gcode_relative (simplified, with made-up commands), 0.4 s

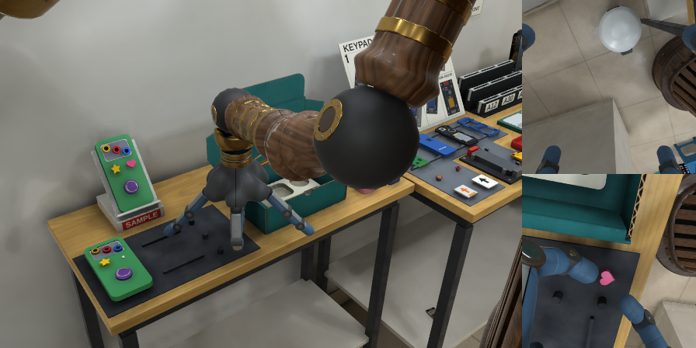R 474 -223 878, 0 0 -100, -50 87 0, 38, tips 0 -29 163, 143 0 160, 0 29 163, -142 0 161. L 730 243 1122, 0 0 -100, 0 -100 0, 195, tips 0 110 179, 110 0 179, 0 -110 179, -110 0 179. Camera 3 489 1552, 43 -73 -52, -86 -50 0

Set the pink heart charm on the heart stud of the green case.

T1 G91 G1 X2.4 Y3.6 Z-10.7 A0.2 B-0.3 C-1.6 S22.7
T1 M100 (thumb) 0.0 7.0 0.0
T1 M100 (middle) 0.0 -6.6 0.1
T1 M100 (ring) 0.4 0.0 1.0
T2 G91 G1 X0.0 Y-0.4 Z0.1
